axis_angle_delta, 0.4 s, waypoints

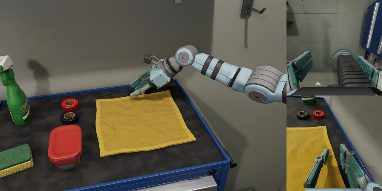R 515 -706 997, 66 -35 -66, -34 -93 15, 34. L 552 212 951, 0 0 -100, 0 -100 0, 120. Camera 651 81 1496, -17 -82 -55, -98 21 -2

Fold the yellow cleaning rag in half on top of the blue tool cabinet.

right position: 0.1 0.3 -1.5; rotation: -0.97 -0.06 -0.22 0.1; gripper: 3.3
left position: 0.1 0.0 0.0
